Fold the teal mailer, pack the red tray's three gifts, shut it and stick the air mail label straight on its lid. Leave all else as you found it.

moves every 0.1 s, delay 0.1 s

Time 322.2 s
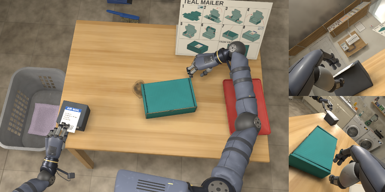C566 R564810417483598499402483495035t515522624i523572625m506571625r490540566l479539559e601774346 L417826358519547586490588454031t515476624i524431625m506430625r490460566l478461560e370773257

Lm500505500
Lt500495500i500505500m500505500
Lt500496500i500505500m500505500
Lt500496500i500505500m500505500
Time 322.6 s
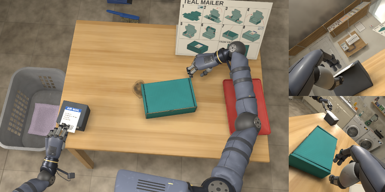C566 R564810418483598499402483495035t515522624i523572625m506571625r490540566l479539559e601774346 L417826358519547586490588454018t515469624i524437625m506436625r490460566l478461560e370773257

Lt500495500i500505500m500505500
Lt500495500i500505500m500505500
Lt500495500i500505500m500505500
Lt500495500i500505500m500505500
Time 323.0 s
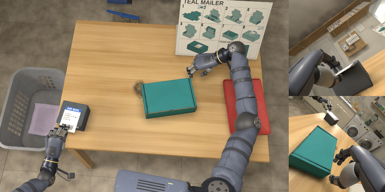C566 R564810418483598499402483495035t515522624i523572625m506571625r490540566l479539559e601774346 L417826358519547586490588454006t515464625i524443626m506443626r490460566l478461560e370773257

Lt500495500i500506500m500506500
Lt500495500
Lt501495498i499503499m500502498r500500499l500500499
Lt501488495i498504497m499504496r500500497l501500497
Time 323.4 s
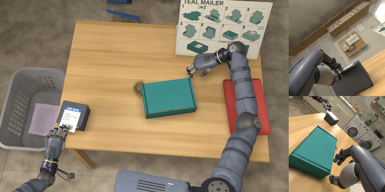C566 R564810417483598499402483495035t515522624i523572625m506571625r490540566l479539559e601774346 L417826357519547586490588454001t515462626i525447626m506446627r490460566l478461560e370773257

L500500501t502484493i497506496m499507495
L500494502t502487495i498507497r500500497
L501488504r500500497l501500497
L501483506t502490496
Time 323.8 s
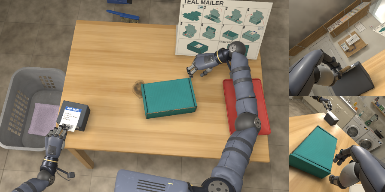C566 R564810417483598499402483495035t515522624i523572625m506571625r490540566l479539559e601774346 L417824358519547586490588454000t515458623i524446625m506446625r490460563l479461557e370772257

L501480507r500500497
L501478507i498507497r500499497l500500498
L502476507l500500498
L501473507
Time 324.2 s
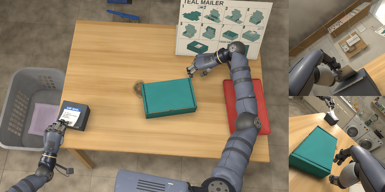C566 R564810417483598499402483495035t515522624i523572625m506571625r490540566l479539559e601774346 L417815361519547586490588454000t515458623i523447625m506447625r490460559l479461554e369768257

L501471505501500500500r500499498l500499498
L501467501
L500467498
L500479498r500499499l500499499
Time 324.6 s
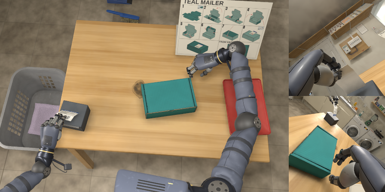C566 R564810418483598499402483495035t515522624i523572625m506571625r490540566l479539559e601774346 L418802363519547586490588454000t515458623i523447625m506447625r490459557l479460552e368761255

L500493499
hold
Lt501490496r499499499l500499500
hold
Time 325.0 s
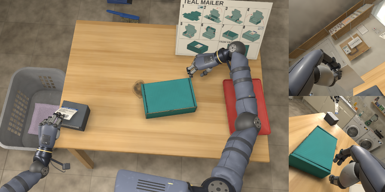C566 R564810418483598499402483495035t515522624i523572625m506571625r490540566l479539559e601774346 L418799362519547586490588454000t515458623i523447625m506447625r490458557l478459551e367757254

hold
hold
hold
L528500508500497500500e501520514
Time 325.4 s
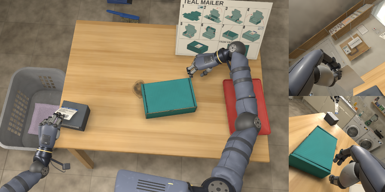C566 R564810418483598499402483495035t515522624i523572625m506571625r490540566l479539559e601774346 L418799362519547586490588454000t514458623i523447625m506447625r489457556l478458551e367757254

L556501516500494500500e506548528
L568501520500493500500e514563539
L567503520499493500500e524567545
L567501520500493501500e535566550
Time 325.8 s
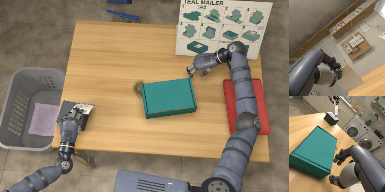C566 R564810418483599499402483495035t515522624i523572625m506571625r490540566l479539559e601774346 L440799369512547588495588454000t514458623i523447625m506447625r489457556l478458551e370774264

L566501519500493501500e546562552
L567502519500493500500e554555552
L567502519500494500500
L567501519500494501500
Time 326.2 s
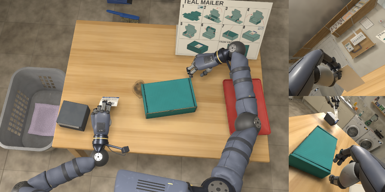C566 R564810418483599499402483495035t515522624i523572625m506571625r490540566l479539559e601774346 L469800377502547588499588453000t514458623i523447625m506447625r489457556l478458551e390801287

L567501519500493500500e574530540
L567501519500493500500e575519537
L567500519500494500500e574507535
L567500519500494500500e575500529
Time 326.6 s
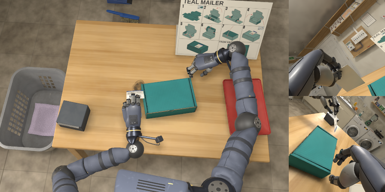C566 R564810418483599499402483495035t515522624i523572625m506571625r490540566l479539559e601774346 L498801386493547588503588453000t514458623i523447625m506447625r489457556l478458551e422815304

L567501519500494500500e574490528
L567502518500494499500e571475533
L562501517500494499500e565464533
L537499511500496500500e541474519
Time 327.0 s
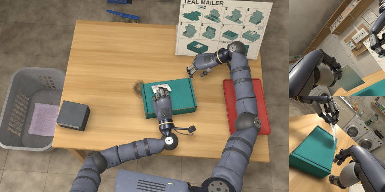C566 R564810418483599499402483495035t515522624i523572625m506571625r490540566l479539559e601774346 L527802393484547587509588454000t514458623i523447625m506447625r489457556l478458551e455810317

L512499503e513491505
hold
hold
hold
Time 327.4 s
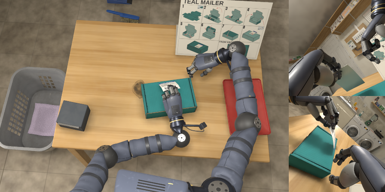C566 R564810417483599499402483495035t515522624i523572625m506571625r490540566l479539559e601774346 L533801395482547587510588454000t514458623i523447625m506447625r489457556l478458551e466803322

hold
L500501501
L499501501
Lt501491497
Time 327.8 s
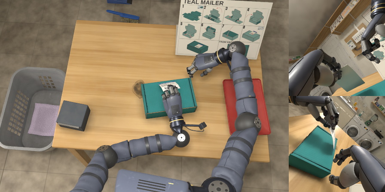C566 R564810418483598499402483495035t515522624i523572625m506571625r490540566l479539559e601774346 L533802395482547586510588454000t514458623i523447625m506447625r489457556l478458551e465803322

hold
hold
L499503500500504500500
L499506500500507500500
L498512500
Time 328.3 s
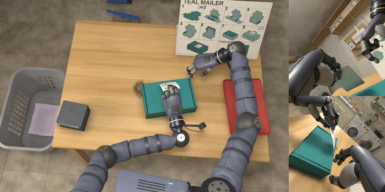C566 R564810418483598499402483495035t515522624i523572625m506571625r490540566l479539559e601774346 L533802395484547587508588454000t514458623i523448625m506447625r489457556l478458551e464804322

L499516500
L501517497499501500500
L502516493498501500500
L500515492497500499500
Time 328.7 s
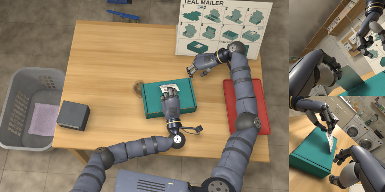C566 R564810418483598499402483495035t515522624i523572625m506571625r490540566l479539559e601774346 L533808395488548587506588453000t514458623i523448625m506447625r489457556l478458551e462806320

L500515492496499499500
L501515493494500499500e501503496
L501515494492500499500e500502497
L500515496491500499500
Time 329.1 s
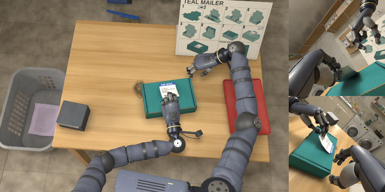C566 R564810418483598499402483495035t515522624i523572625m506571625r490540566l479539559e601774346 L534815391489553584507585447000t514458623i523448625m506447625r489457556l478458551e462808318

L500515497491500499500
L500509499494500499500
hold
hold
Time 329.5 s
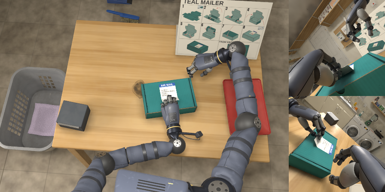C566 R564810418483598499402483495035t515522624i523572625m506571625r490540566l479539559e601774346 L534822390489563577509578438000t514458623i523448625m506447625r489457556l478458551e462810316

hold
hold
hold
L499499499
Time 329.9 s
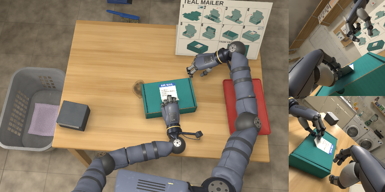C566 R564810418483598499402483495035t515522624i523572625m506571625r490540566l479539559e601774346 L534822390489563577509578438000t514458623i523448625m506447625r489457556l478458551e462810316

hold
hold
hold
R480504491500498497500
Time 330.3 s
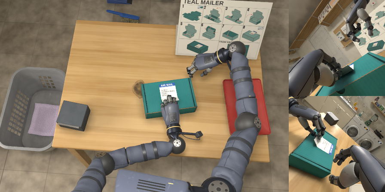C566 R564810418483598499402483495035t515522624i523572625m506571625r490540566l479539559e601774346 L534821390489563577509578438000t514458623i523448625m506447625r489457556l478458551e462810316

R460508483501496493500
R452509480501495492500
R454508481501495493500
R459510482501496494500
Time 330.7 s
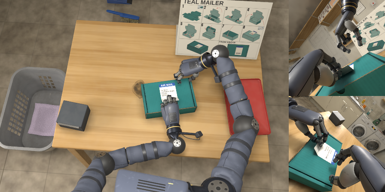C566 R548814411492600499401492489035t515522624i523572625m506571625r490540566l479539559e600778344 L534821390489563577509578438000t514458623i523448625m506447625r489457556l478458551e462810316

R467511485500497496500
R475512488500499498500
R482512492
R487513494500500500500
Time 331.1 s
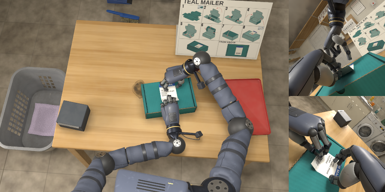C566 R535819405498600500401498486035t515522624i523572625m506571625r490540566l479539559e596782345 L534821390489563577509578438000t514458623i523448625m506447625r489457556l478458551e462810316

R491514495e499504499
R495514497
R499512499
R500510499
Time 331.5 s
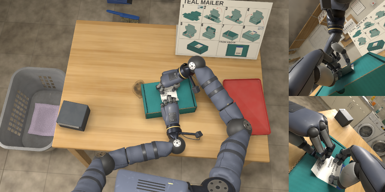C566 R532824404498600500401498486035t515522624i523572625m506571625r490540566l479539559e596785344 L534822390489563577509578438000t514459623i523448625m506447625r489457556l478458551e462810316

hold
hold
Lt500495499i500503499m500503499
Rt500501500 Lt500501500i500501500m500501500
L500499500t500502500i500498500m500498500
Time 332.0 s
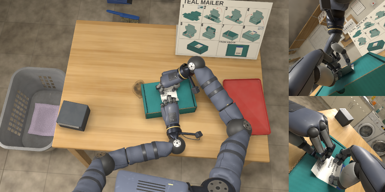C566 R531824404499600500401499486035t515521624i523572625m506571625r490540566l479539559e595785344 L533822390489563577509578438000t515459623i523448625m506447625r489457556l478458551e462810316

Ri501500500 Lt500503500i500497500m500497500
R501509499t500502500 Lt500503500i500495500m500495500
Lt500508500i500491500m500491500r500501502l500501501
Rt500502501 Lt500512500i500489500m500490500r500500504l500500503
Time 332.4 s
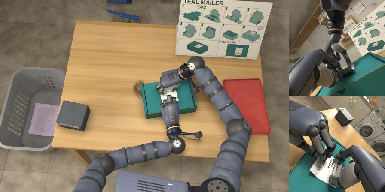C566 R531824404499600500401499486035t515521624i524571625m506571625r490540566l479539559e595785344 L533821390489563577509578438003t515463624i523445625m506444625r489457556l478458551e462810316

Lt500512499m500492500r500501504l500501504
Lt500510500r501503504l501503504
Rt501502500 Lm500498501r501502504l501502505
Ri499500500 L501499500t500505500r500502504
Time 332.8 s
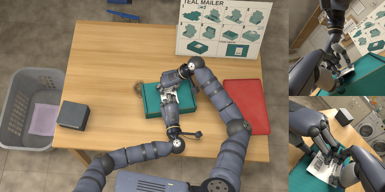C566 R531824404499600501401499486035t515521625i524572625m506571625r490540566l479539559e596785344 L533821390489563577509578438024t515474624i523434625m506435625r490459560l478460555e462810316

Rt501503500 L501497502r500500502
L500496503r500500502l501500502
L500496504r500500502
L500498503t500499501r500500502
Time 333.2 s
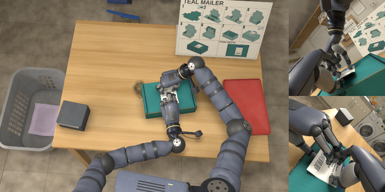C566 R532824404499600501401499486035t515522625i523572625m506571625r490540566l479539559e596785344 L533820391489563577509578438029t515478624i523434625m506434626r490460564l478461559e462809317

Lt500498501
Lt501497501
Lt501497500
Lt501497500
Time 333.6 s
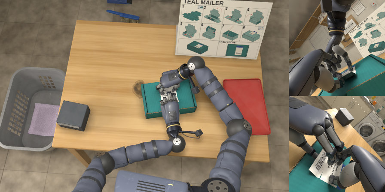C566 R532824404499600501401499486034t515522625i523572625m506571625r490540566l479539559e596785344 L533819391489563577509578438028t514477625i523434625m506434626r490460566l479461560e462809317

Lt501497500
Lt501497500
L500502502
hold
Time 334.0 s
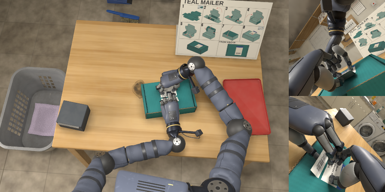C566 R532824404499600501401499486035t515522625i523572625m506571625r490540566l479539559e596785344 L533819391489563577509578438025t514474625i523434625m506434626r490460566l479461560e462809317

Rt502503499 Lt502499500
Lt502500500
L500501502
hold
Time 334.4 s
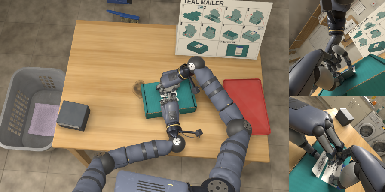C566 R532824404499600501401499486035t515522624i523572625m506571625r490540566l479539559e596785344 L533819391489563577509578438023t515472624i523434625m506434626r490460566l479461560e462809317

Rt502503500m500501500 L501501499t501502500
L501501497t500501500
L501500495t499500500
Rt502503501 L500500495t499500500
